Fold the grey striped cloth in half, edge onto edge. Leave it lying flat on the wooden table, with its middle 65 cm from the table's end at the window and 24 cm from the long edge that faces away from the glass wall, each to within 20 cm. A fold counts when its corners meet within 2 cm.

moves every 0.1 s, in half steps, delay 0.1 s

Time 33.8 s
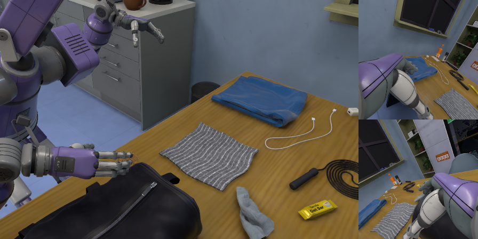C535 R464625394549545574586486451096t515488623i521606624m504606625r487607622e368663370 L479612546544559433414508450096t515512623i521394624m504394625r487393622e403652580

hold
Lm500502500
Li498500500m500519499r500511501
Li496500500m500544485r500542494
Li495500500m502556462r502564467
Lm502543456r503553448
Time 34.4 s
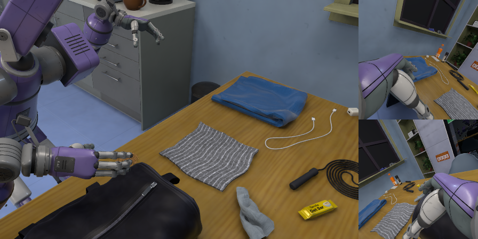C535 R464625394549545574586486451096t515488623i521606624m504606625r487607622e368663370 L479612546544559433414508450087t515512623i518395624m504426618r487421621e403652580

Li498500500m502519467r503526454
Lr501503475
Lm500501494r500500491
Lm500500496r500499496
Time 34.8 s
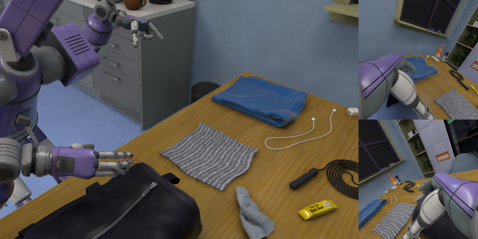C535 R464625394549545574586486451096t515488623i521606624m504606625r487607622e368663370 L479612546544559433414508450072t515512623i516395624m506456578r490460569e403652580

Rm500498500
Ri498500500m500481499r500489501
Ri496500500m500456485r500458494
Ri495500500m502444462r502436467
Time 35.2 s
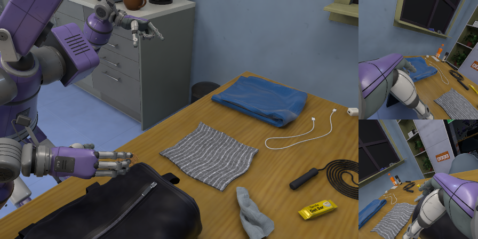C535 R464625394549545574586486451096t515488623i520606624m504595625r487600622e368663370 L479612546544559433414508450072t515512623i516395624m506456575r490460566e403652580

Rm502457456r503448447
Ri498500500m502481467r502476456
Rr501496478
Rm500499493r500499493
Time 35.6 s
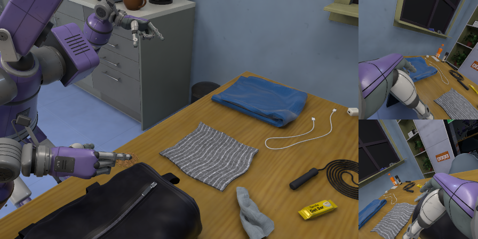C535 R464625394549545574586486451071t515488623i516604624m506544580r490540573e368663370 L479612546544559433414508450072t515512623i516395624m506456575r490460566e403652580

Ri499499500m500500496r500500495
R505500509498500502500t500506501i499494501 L507506493502504500500t500494501i499505501
R512500519496502504500t500511501i500489501 L518518484506508501500t500489501i499511501
R522500539491504507500t500512501i500486501r500500499 L535534472510516501500t500488501i500511501
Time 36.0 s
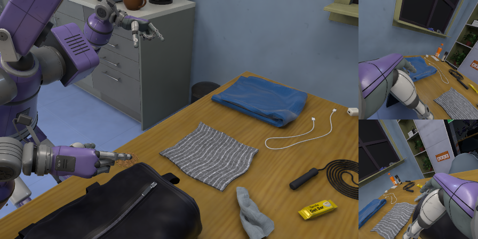C535 R465626395549546574586486452066t515491624i515601625m506544575r490540567e369663370 L480613545543560432413508452067t515509624i515398625m506456575r490460566e403652580

R532504554487506513500t500513500i500487500 L551546457514524501500t500487500i500512500
R539508565484508514500t500513500i500487500 L560556448516528500500t500487500i500513500
R543514571484508516500t500513500i500488500 L567562443518530500500t500487500i500513500
R544520575482508516500t500514500i500487500e578484524 L568564443518532500500t500486500i500513500
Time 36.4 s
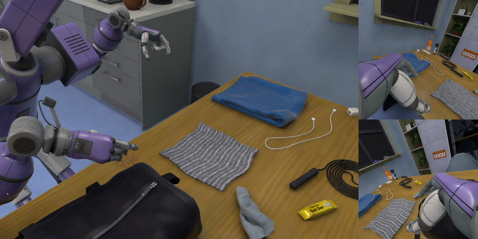C535 R472627406548557567585489449042t515507624i515584625m506544575r490540566e378660370 L490623536531567433406512469043t515493624i515414625m506456575r490460566e407653580

R546528577482508516500t500512500i500495500 L571566441520534502500t500488500i500511500
R546534577482508516500i500495500 L569566439520532502500m500500499r500500499
R546540575482510516500t500501500i500497500 L569566437520532500500t500502500i500501500r500501500
R544546573482510516500t500502500 L569564439518532500500t500499500i500502500
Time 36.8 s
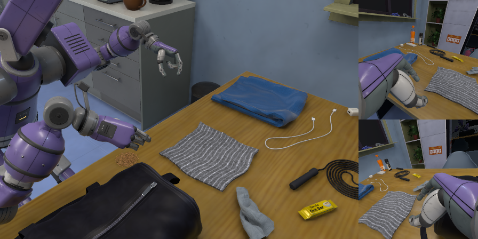C535 R481634422543570556583493445024t515520624i515575625m506544575r490540566e394656376 L504637523513577437401513494024t515480624i515426625m506456574r490460566e417648582

R546554577482508516500t500505499i500493499m500500499r500500499e564480541 L569566439518534500500t500493499i501509499r500500499
R546560577482508516500t500501500i500499500r501500500e559460529 L569566439518532500500t501480496i502520496m500500497r500500497
R544564573482508516500t500505499i500494499r500500499e556444522 L569564439518532500500t500499500i500501500m500500501r500499500
R543568571484508516500t500498501i500502501m500500501r500500501e556438526 L567562441518530500500i499493501m500500501
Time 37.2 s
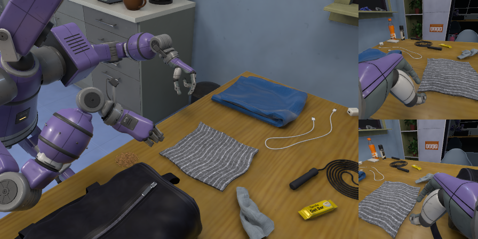C535 R491646437538582544580495440020t515522624i515571625m506544574r490540566e407651384 L517651511499585447403511520008t516470623i516439623m506456572r490460564e433640582

R543574571484508514500e558440536 L565562441518530500500r500500502
R539572567485506512500e556442544 L560556446516528500500
R536570560487506513500t500499500e549446550 L556550450516526500500
R529558547489504511500e541450549 L544540461512520499500
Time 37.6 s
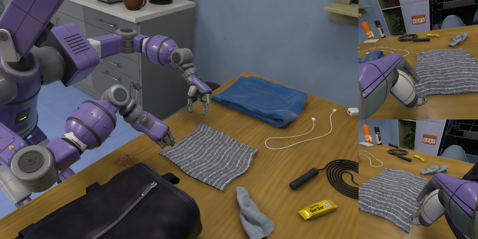C535 R499661451531590532577496437022t515521625i515573626m506544574r490540567e419638391 L530664500487590459410506542021t515479624i515428625m506456574r490460566e452623576

R520544534493504507500e530462539 L533530471508514499500
R510526519495502506500e518478524 L520518482504508498500
R503510508e507492511 L511506491
R500502502e502498502
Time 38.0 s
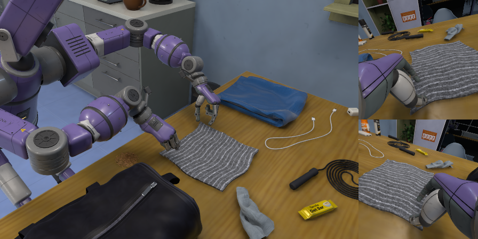C535 R503670457526593526576497435022t515521625i515573626m506544575r490540567e426630399 L536670494484593466414504551022t515479624i515428625m506456574r490460566e464611567

hold
hold
R500506500 L496506502
R498516498 L491516505500498500500
R496526498500498498500 L491524509
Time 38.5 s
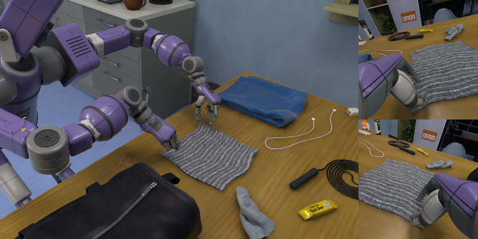C535 R503670457526593527576497435022t515521625i515573626m506544575r490540567e426630400 L536670494484593466414504551022t515479624i515428625m506456574r490460566e464611567

R496530500500496498500 L493530507500496502500
R498528500 L496530504
R500522500 L498522500
R500514500 L500512500
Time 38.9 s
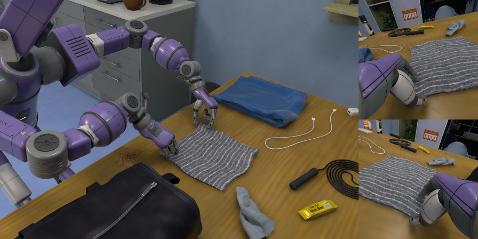C535 R502676457527593527577496437022t515521625i515573626m506544575r490540567e425633399 L534676496484592465413503549022t515479624i515428625m506456574r490460566e464612567

L500504500
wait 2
Ri499500499
R500502500 L500502500
R502504500
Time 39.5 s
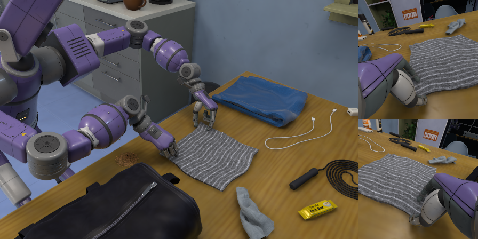C535 R502677457527592527577496437022t515521625i515573625m506544575r490540567e425634399 L534677496484592465413503549022t515479624i515428625m506456574r490460566e464612567

L498504498
R502506502 L498506498
hold
R500504500 L500508500502500500500
